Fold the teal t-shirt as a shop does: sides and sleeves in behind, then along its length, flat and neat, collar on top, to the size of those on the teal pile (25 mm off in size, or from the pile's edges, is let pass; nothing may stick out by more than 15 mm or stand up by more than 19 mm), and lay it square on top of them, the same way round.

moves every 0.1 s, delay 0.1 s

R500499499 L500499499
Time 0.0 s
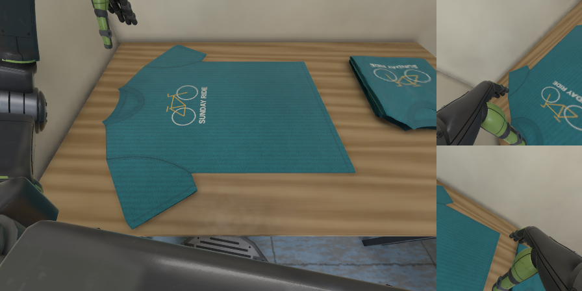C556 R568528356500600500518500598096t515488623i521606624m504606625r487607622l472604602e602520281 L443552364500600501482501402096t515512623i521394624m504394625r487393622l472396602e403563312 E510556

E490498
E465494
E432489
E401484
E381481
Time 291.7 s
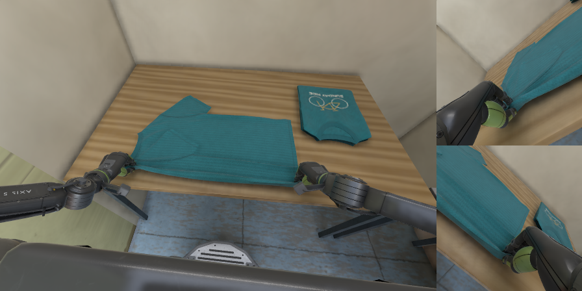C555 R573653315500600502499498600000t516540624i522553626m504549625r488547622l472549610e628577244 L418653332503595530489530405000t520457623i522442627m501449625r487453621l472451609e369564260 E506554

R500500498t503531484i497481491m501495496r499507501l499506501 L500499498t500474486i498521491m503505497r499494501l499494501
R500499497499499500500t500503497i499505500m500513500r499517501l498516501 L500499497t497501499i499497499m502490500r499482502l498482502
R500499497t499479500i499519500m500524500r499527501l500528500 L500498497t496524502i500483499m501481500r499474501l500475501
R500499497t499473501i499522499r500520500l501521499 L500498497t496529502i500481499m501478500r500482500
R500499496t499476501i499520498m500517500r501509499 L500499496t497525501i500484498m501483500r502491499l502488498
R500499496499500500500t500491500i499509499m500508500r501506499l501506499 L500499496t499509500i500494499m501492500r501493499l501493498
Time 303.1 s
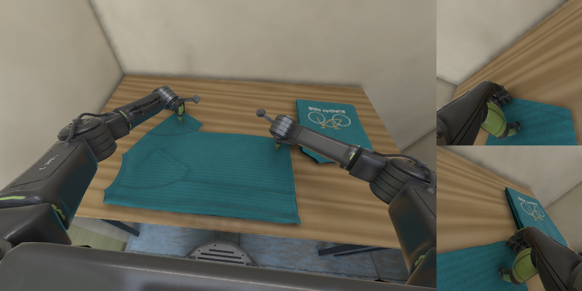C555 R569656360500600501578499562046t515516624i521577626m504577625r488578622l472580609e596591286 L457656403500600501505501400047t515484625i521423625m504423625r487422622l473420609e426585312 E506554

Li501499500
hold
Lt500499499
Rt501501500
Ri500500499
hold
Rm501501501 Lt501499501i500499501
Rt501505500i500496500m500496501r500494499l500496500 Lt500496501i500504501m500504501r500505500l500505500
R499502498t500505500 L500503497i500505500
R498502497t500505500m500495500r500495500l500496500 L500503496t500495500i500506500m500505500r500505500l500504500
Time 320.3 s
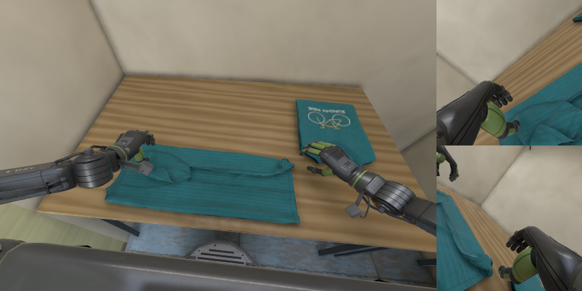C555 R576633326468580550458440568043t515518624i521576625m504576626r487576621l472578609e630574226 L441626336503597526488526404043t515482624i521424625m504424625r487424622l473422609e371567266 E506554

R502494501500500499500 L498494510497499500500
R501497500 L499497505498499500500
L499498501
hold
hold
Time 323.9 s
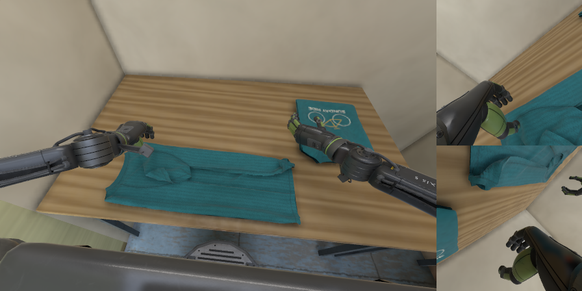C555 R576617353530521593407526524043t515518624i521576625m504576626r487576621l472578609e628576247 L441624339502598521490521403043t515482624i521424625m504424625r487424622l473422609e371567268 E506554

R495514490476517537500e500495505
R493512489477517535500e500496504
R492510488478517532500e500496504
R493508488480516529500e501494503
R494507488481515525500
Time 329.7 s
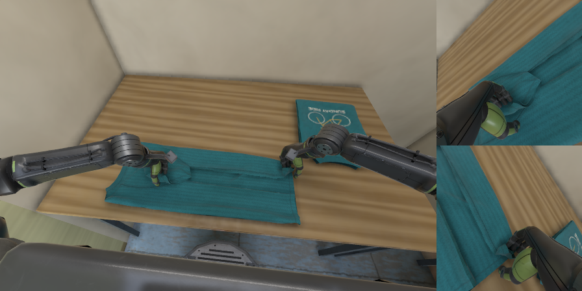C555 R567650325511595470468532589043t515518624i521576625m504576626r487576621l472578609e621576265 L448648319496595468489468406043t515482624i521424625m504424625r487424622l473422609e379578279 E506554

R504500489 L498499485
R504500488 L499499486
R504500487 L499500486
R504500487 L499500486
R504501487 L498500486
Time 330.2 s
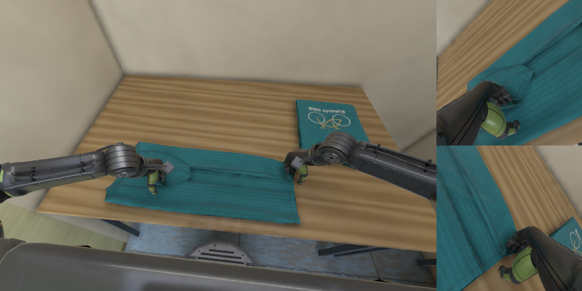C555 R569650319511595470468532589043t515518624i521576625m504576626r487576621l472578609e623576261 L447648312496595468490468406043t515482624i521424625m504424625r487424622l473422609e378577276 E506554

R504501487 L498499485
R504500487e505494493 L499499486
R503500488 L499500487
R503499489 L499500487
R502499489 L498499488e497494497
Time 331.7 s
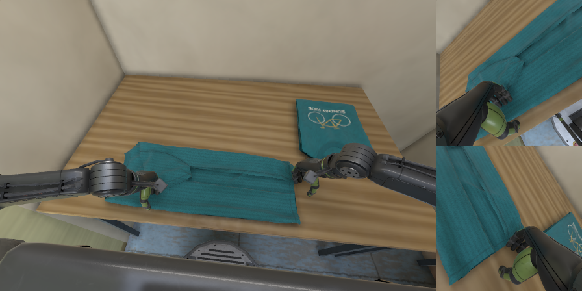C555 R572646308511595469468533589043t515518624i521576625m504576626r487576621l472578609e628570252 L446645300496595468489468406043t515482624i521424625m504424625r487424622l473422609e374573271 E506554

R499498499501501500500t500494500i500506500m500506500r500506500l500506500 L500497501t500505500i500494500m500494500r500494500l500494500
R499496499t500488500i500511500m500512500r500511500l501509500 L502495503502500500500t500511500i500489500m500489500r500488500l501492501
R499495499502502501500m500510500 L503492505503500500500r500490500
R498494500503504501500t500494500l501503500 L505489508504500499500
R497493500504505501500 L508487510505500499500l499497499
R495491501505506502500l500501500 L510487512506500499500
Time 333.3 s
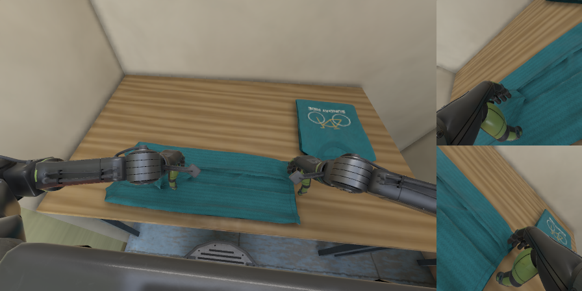C555 R564641311501599489494511599065t515506625i521587625m504587626r487587621l473590609e628573251 L467637317499599490489490401065t515493624i521413625m504413625r487413622l472411609e389587287 E506554

R489502501503505500500 L526501508504500500500
R489503501504505500500 L524503507503500499500
R488503501504506500500 L522507506503500499500
R488504501504506500500 L521510505503500500500
R490504500503504500500 L518510504503500500500
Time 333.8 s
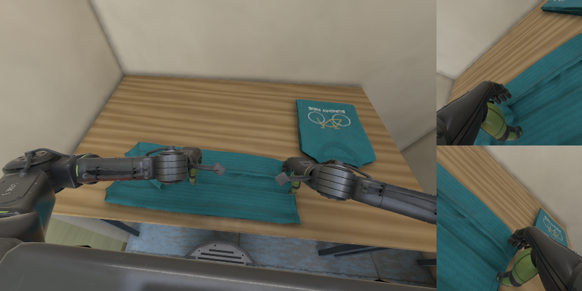C555 R557643313500600496506504600065t515506625i521587625m504587626r487587621l473590609e623581256 L483640322500600497489497401065t515493624i521413625m504413625r487413622l472411609e405595296 E506554

R492503500502503500500 L514509502
R494502500502503500500 L510507501502500499500
R495502500 L507505500
L503502500
hold
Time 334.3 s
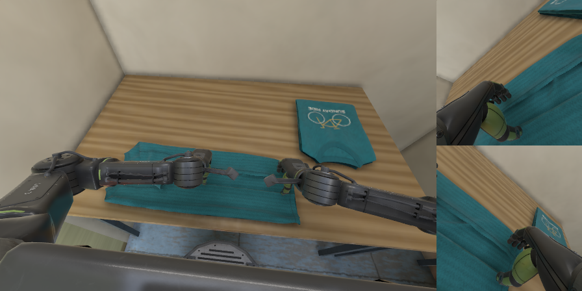C555 R554645313500600500511500599065t515506625i521587625m504587626r487587621l473590609e621585258 L489645323500600500489500401065t515493624i521413625m504413625r487413622l472411609e410599297 E506554

hold
R499502499 L499502499
R499505499 L499505500
R499509499e499502501 L499508500
R500510500501501500500e499502501 L499509500501500500500
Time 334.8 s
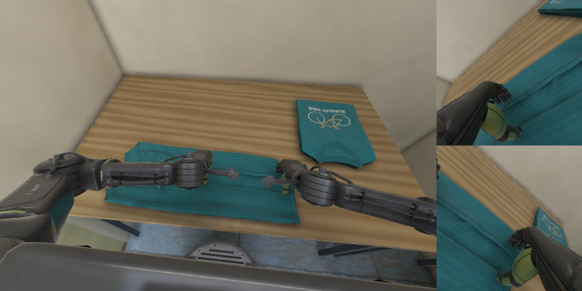C555 R554648313500600500511500599065t515506625i521587625m504587626r487587621l473590609e621585258 L489647324500600500489500401065t515493624i521413625m504413625r487413622l472411609e409599296 E506554

R500511500 L499510500
R499511500 L500510500e501500500
R499509500 L500508500
R500506500 L499506500
R499503499
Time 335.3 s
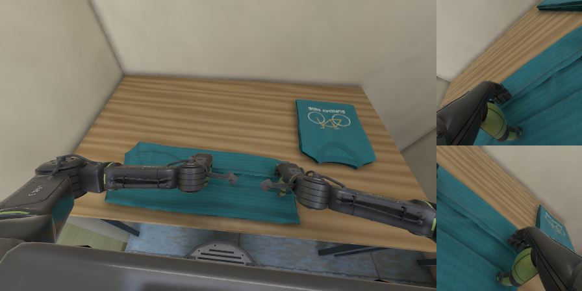C555 R554653314500600501512499599065t515506625i521587625m504587626r487587621l473590609e620587258 L489653324500600500489500401065t515493624i521413625m504413625r487413622l472411609e410600295 E506554

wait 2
R500499499
hold
L500500500
R500500499
L500501499
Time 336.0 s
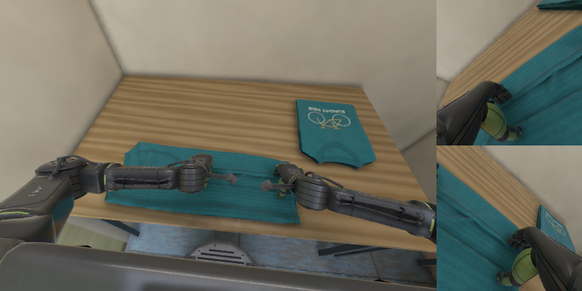C555 R554654314500600501511499599065t515506625i521587625m504587626r487587621l473590609e620588258 L489653324500600500489500401065t515493624i521413625m504413625r487413622l472411609e410600295 E506554

R499501499
L499501499
R499500499
R500500500 L499500499
R500501500 L500500499
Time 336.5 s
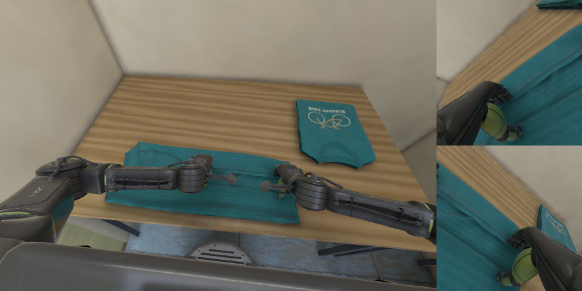C555 R554654314500600500511500599065t515506625i521587625m504587626r487587621l473590609e619588258 L489654324500600500489500401065t515493624i521413625m504413625r487413622l472411609e410601295 E506554

L500501499
R499500499
R499501499 L499500499
L499500499
R500500499 L499501499
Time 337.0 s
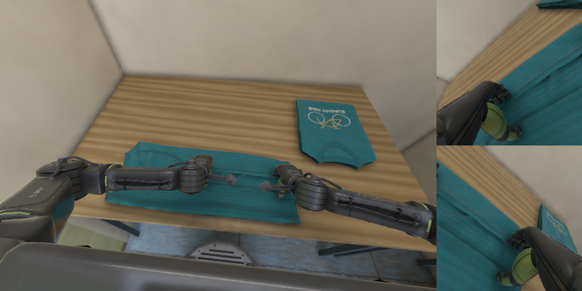C555 R554655314500600500511500599065t515506625i521587625m504587626r487587621l473590609e619588258 L489654324500600500489500401065t515493624i521413625m504413625r487413622l472411609e410601295 E506554

R500500499
hold
hold
Rt500497500i500504500m500504500r500504500l500503499 Lt500503500i500497500m500497500r500497500l500497499
R499500500t501483499i500515500m500518499r500515500l499511495 L500500500t500515500i500485500m500485500r500488500l501491496
R499500501t501477496i500518499m500524498r501516500l500511495 Lt500518499i500482499m500481500r500485500l500487494
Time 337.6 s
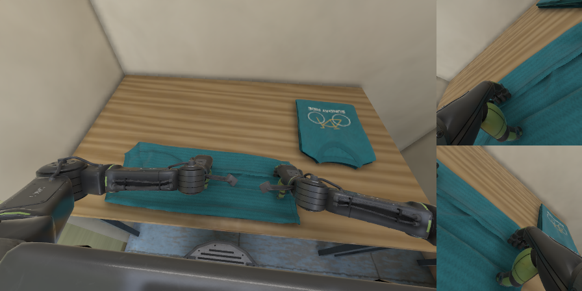C555 R554656314500600500511500599078t515500625i521593626m504594626r487594622l473593608e619589258 L489655324500600500489500401077t515499625i521407626m504408626r487408622l473407608e410601295 E506554

R500500502t501480495m500522498 L500500500
R500499502t500488495m500514498r500506500l499507497 Lr500493500l499493496
R500499502t499500501m500506499l499506497 L499501499r500495500l499496498
R500500502t499506503m500495501 L499501499
Rm500491502 L499501500
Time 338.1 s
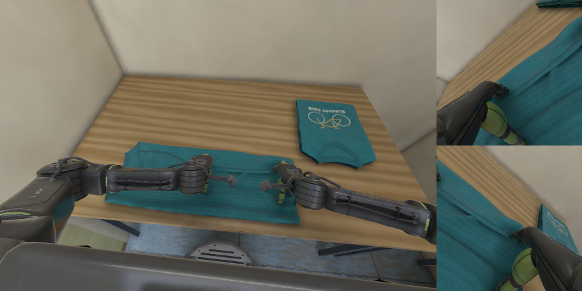C555 R554656315500600500512500599096t515484622i521606624m504615624r487607622l472604602e619589258 L489656324500600500489500401096t515511623i522395624m504394625r487393622l472397603e410601294 E506554

R499500501 Lt500501500
R499500502m500495501
R499501502m500496501 L500500500
R499501501t500501501m500496501
R500500501 Lm501499500
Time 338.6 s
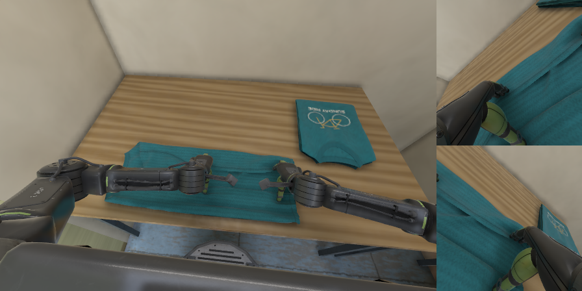C555 R554656317500600501512499599096t515486622i521606624m503607625r487607622l472604602e618589259 L489656325500600501489501401096t515512623i521395624m504394625r487393622l472396602e410601295 E506554

R500500501t501502501m501497500 L499501500
R500501501m501498500
R499501501t501502501m501499500 L500500500
R499500500m501500500 Lm500499500
hold
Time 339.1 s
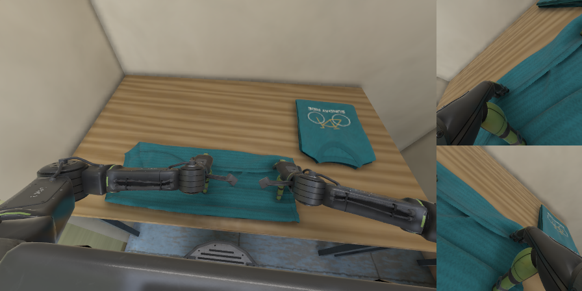C555 R554656318500600501511499599096t515488623i521606624m504604625r487607622l472604602e618589259 L489656325500600501489501401096t515513623i521395624m504394625r487393622l472396602e410601295 E506554

Rm501501500
L499500499
Rt500501500m500502500
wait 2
Lm500498500
hold
Rm500502501
hold
Rt500501500
hold
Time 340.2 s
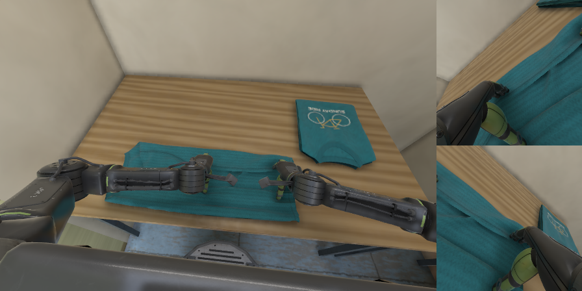C555 R554656318500600501511499599096t515488623i521606624m504607626r487607622l472604602e618589259 L489656325500600501489501401096t515512623i521395624m504393625r487393622l472396602e410601295 E506554

hold
Rm500500499
Lt500499500
Rt500501500 Lm499499500
Rt500502500m499500500
R500500499
Rt500502500
Rt500502501m500499501 Lm500499500
hold
Lt501499500
Rt500502500
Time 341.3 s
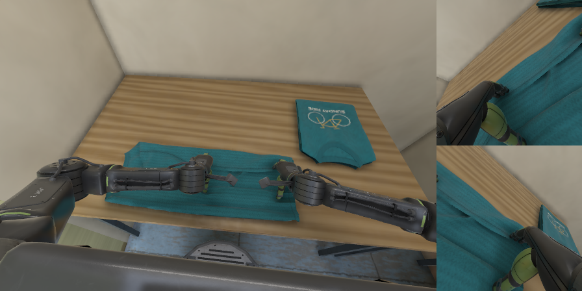C555 R554656318500600501511499599096t515491623i521606624m504607625r487607622l472604602e618589259 L489656325500600501489501401096t515512623i521395624m504393625r487393622l472396602e410601295 E506554

Lt501498500
hold
Rm499498500 Lt500498501
Lt500498501
hold
Rm500499500 Lt500497500
Lt500499500m501500500
Lm501500500
Lm500500501
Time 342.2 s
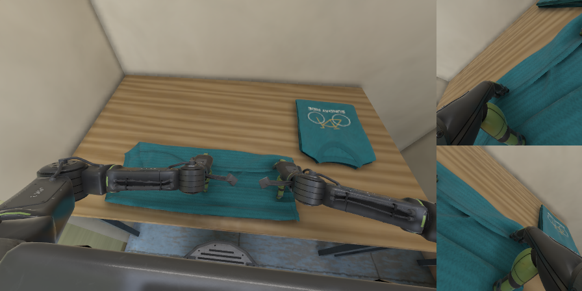C555 R554656318500600501511499599096t515491623i521606624m504607625r487607622l472604602e618589259 L489656325500600501489501401096t516509623i521395624m504393625r487393622l472396602e410601295 E506554

R500500500499500500500t501501500 L500500501498500500500t499499500m499500500
R500500502498500500500 L500500503497500501500
R500500503 L500500504497500501500t499500500
R500500503t500501501m500499501 L500500504t500503500m500499500
R500500503t499498501 L499501504t500504500
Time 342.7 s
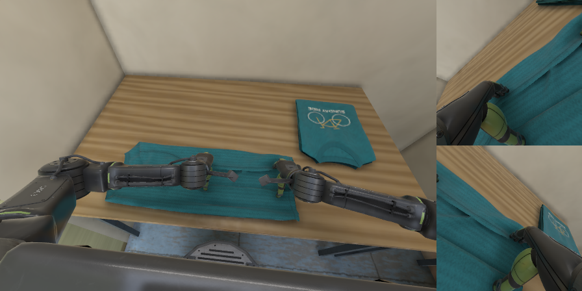C555 R555656319500600500511500599096t516492623i521606624m504605625r487607622l472604602e618589260 L489655327499600498489498401096t515509623i521395624m503395625r487393622l472396602e411601296 E506554

R500500503t499497500 L499501503m501498500
R501500503t499497499m500501500 L499500503i499499500
R501500504t500497499m500502500 L500500504
R501500504t500499500 L500500504
R500500503m500502500 L499500503
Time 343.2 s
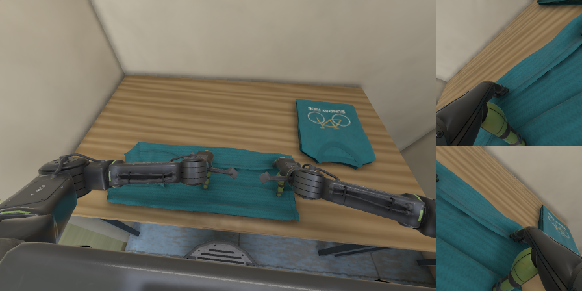C555 R555656321500600500511500599096t515487623i521606624m504605625r487607622l472604602e618589261 L490655329499600498489498401096t515512623i521395624m504395625r487393622l472396602e411600297 E506554

R500500503m500502500 L499500503m500497500
R500499503 L499500504i501500500
Rm500503500
R499500500
hold
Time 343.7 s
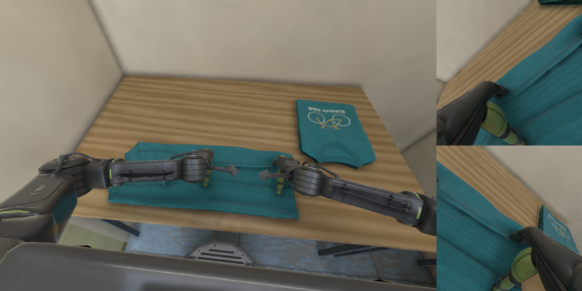C555 R555656322500600499511501599096t515488623i521606624m504607626r487607622l472604602e617589261 L490655330499600498489498401096t515512623i521396625m504394625r487393622l472396602e411600297 E506554

Li500498499
Rm501501500
Li500497499
hold
Li500496498
R500498500 L500497500i500499500
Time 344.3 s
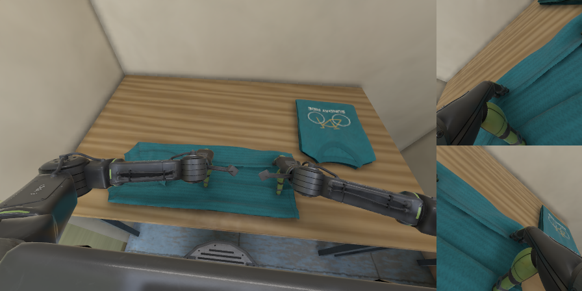C555 R555656322500600499511501599096t515488623i521606624m504607625r487607622l472604602e617589261 L490655330499600498489498401096t515512623i521394624m504393625r487393622l472396602e411600297 E506554

R500496500m500500499 L499492500
R500492499 L499486500
R499488499 L499482499m500501500
R499485499m500499500 L499479499
R500483499m500499501 L497479499499500500500
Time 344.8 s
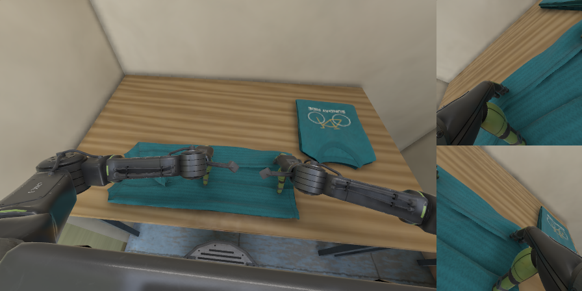C555 R555652322500600499511501599096t515488623i521606624m504607625r487607622l472604602e618587261 L489648330499600497489497401096t515512623i521394624m504393625r487393622l472396602e411598298 E506554

R500482500500499500500 L492480500498500500500m500501500
R500484500500498500500 L485482501498500500500
R501485501500497500500 L478483502498500500500e480484498
R502485502500497500500 L473485501497500500500e476482495
R503485503500497500500 L470487501497500500500e474483491
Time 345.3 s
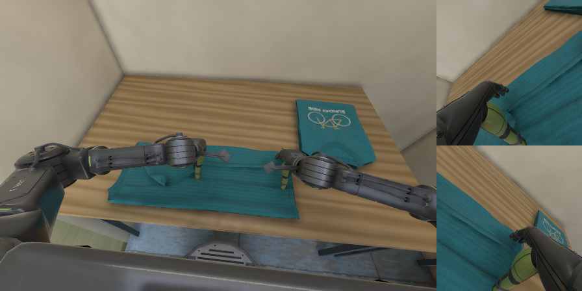C555 R556643322500600499508501600096t515488623i521606624m504606626r487607622l472604602e620583261 L481639331499600493489493401096t515512623i521394624m504394625r487393622l472396602e402591297 E506554

R504486504501496500500 L469489502497500500500e473484488
R505488504501496500500 L470491501497501500500e475484487
R505489504500496500500 L472492501497500500500
R505489504500496500500 L473493500
R505489505500495500500 L474493500498500500500
